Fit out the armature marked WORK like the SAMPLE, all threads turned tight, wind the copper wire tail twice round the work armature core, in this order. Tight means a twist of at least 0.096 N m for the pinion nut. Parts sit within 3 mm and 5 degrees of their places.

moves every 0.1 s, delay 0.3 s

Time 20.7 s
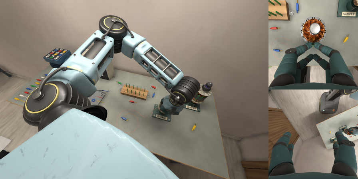C554 R609514208500600500426500567112t519434631i519566631m481566631r481434631e566496157 L543618305506599516596499471002t519509631i519491631m481494630r481506630e481542339 E542554

hold
Lt500494498i500510496m500507497r500493497
Lt500498499i500503499m500503499r500497499
Lt500501500i500499500m500499500r500501500
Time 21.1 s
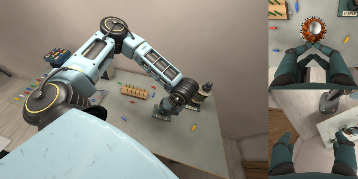C554 R609514208500600500426500567112t519434631i519566631m481566631r481434631e566496157 L543619305506599516596499470002t519509631i519491631m481494630r481506630e481542339 E542554

Lt500503500i500497500m500497500r500503500
Lt500505500i500495500m500495500r500505500
Lt500506499i500495499m500493500r500506500
Lt500503500i500497500
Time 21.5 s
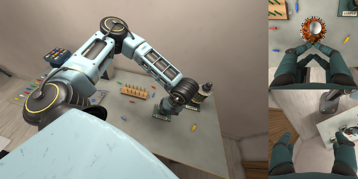C554 R609514208500600500426500567112t519434631i519566631m481566631r481434631e566496157 L543619305506599516596499470005t519510631i519489632m481493631r481507631e481542339 E542554

Lr500504500
Lm500498500
L499499499
L499498499
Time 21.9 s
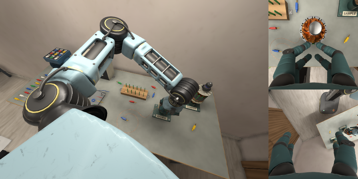C554 R609514208500600500426500567112t519434631i519566631m481566631r481434631e566496157 L543619305506599516596499470015t519515631i519485631m481487631r481513631e481542339 E542554

L498494500
L497490501500501500500
L491488505500505500500
L484489509500510500500e477491506
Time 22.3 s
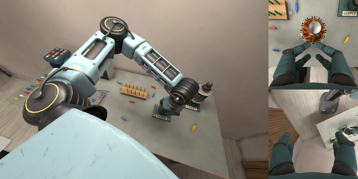C554 R609514208500600500426500567112t519434631i519566631m481566631r481434631e566496157 L543619305506599516596499470015t519515631i519484631m481486631r481515631e481542339 E542554

L471493517499517500500e461493508
L460499525499525501500
L449508532499532501500
L442515536499536501500
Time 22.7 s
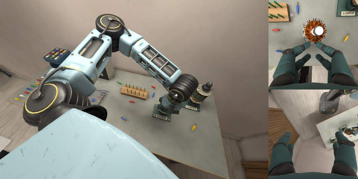C554 R609514208500600500426500567112t519434631i519566631m481566631r481434631e565496157 L540615307507599515593499463015t519515631i519484631m481486631r481515631e473539341 E542554

L439518539500539501500
L440519541500540501500
L444519544500540502500
L447520547500540502500
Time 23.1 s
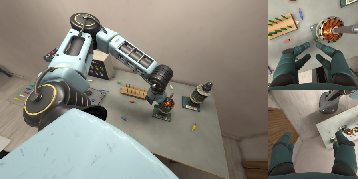C554 R609514208500600500426499567112t519434631i519566631m481566631r481434631e566496157 L525617317511599511576499435015t519515631i519484631m481486631r481515631e453541343 E542554

L449520551501540502500
L452520553501540502500
L455521552501538502500
L459522548501535501500
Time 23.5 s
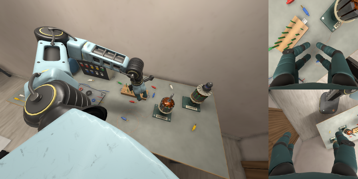C554 R609514208500600500426500567112t519434631i519566631m481566631r481434631e566496157 L503625334514599503530499405015t519515631i519484631m481485631r481515631e421550331 E542554

L467521539501528501500
L475520528501521501500
L486515516501513501500
L493511507
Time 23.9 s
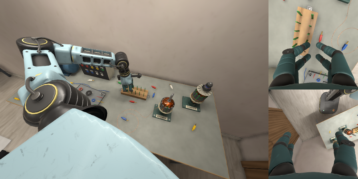C554 R609514208500600500426500567112t519434631i519566631m481566631r481434631e566496157 L488633352513599497486499401015t519515631i519484631m481485631r481515631e414552326 E542554

L498506502
hold
L500500499501500500500
hold
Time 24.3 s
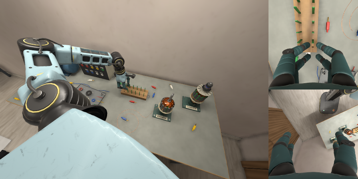C554 R609514208500600500426500567112t519434631i519566631m481566631r481434631e566496157 L483639358512599496471499404015t519515631i519484631m481485631r481515631e415552327 E542554

hold
hold
hold
hold
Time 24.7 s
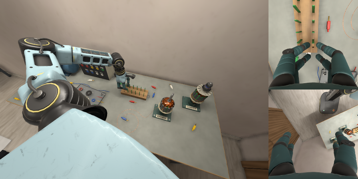C554 R609514208500600500426500567112t519434631i519566631m481566631r481434631e566496157 L483639358512599496471500404015t519515631i519484631m481485631r481515631e415552327 E542554

L500499498
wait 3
L500506499
L499512499
L499514499
L499512499t500495500i500506500m500504501r500496501
L500508499
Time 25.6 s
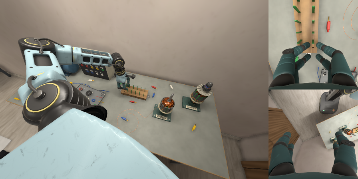C554 R609514208500600500426500567112t519434631i519566631m481566631r481434631e566496157 L483640358512599496471500404015t519515631i519484631m481485631r481515631e416552328 E542554

L500505499t500494500i500506500m500505500r500496500
Lt500494500i500506500m500506500r500494500
Lt500499500i500501500m500506500r500494500
L499500499i500501499m500505500
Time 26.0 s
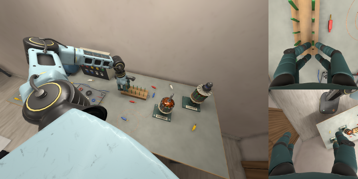C554 R609514208500600500426500567112t519434631i519566631m481566631r481434631e566496157 L483644358512599496471500404006t519511631i519489632m481488632r481512631e417553329 E542554

Lt500496499i500506498m500502499r500498499
Lt500492497i500511496m500507496r500494496
Lt500489496i500515494m500511494r500489494
Lr500490495
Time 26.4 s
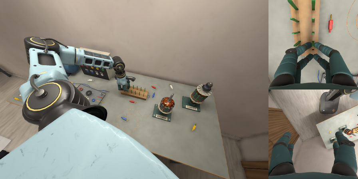C554 R609514208500600500426500567112t519434631i519566631m481566631r481434631e566496157 L483645358512599496471500404005t519510632i519489632m481493632r481507632e417553329 E542554

L500499499t500491496
L500496499
L500492499
L501484497500499500500
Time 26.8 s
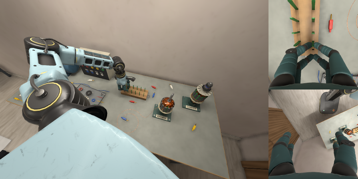C554 R609514208500600500426500567112t519434631i519566631m481566631r481434631e566496157 L483645358512599496471500404002t519508631i519490632m481495630r481506630e417553329 E542554

L503475494500497500500
L511466485500493500500
L519462475500488501500
L530461462500481501500
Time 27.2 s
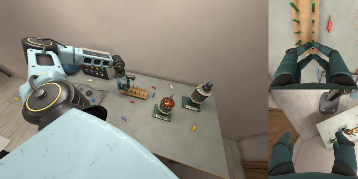C554 R609514208500600500426500567112t519434631i519566631m481566631r481434631e566496157 L483640357512599497472500404002t519508631i519490632m481495630r481506630e415552327 E542554

L538463452500476501500
L544464445500472501500
L548466443500470500500
L552466445500469500500
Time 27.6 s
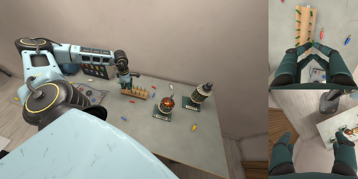C554 R609514208500600500426500567112t519434631i519566631m481566631r481434631e566496157 L493627346511599499492500400002t519508631i519490632m481495630r481506630e416551328 E542554

L556467448500469500500e565478532
L559467452499470501500e579474528
L561468455499470501500e584473520
L558474460499472500500e581477509
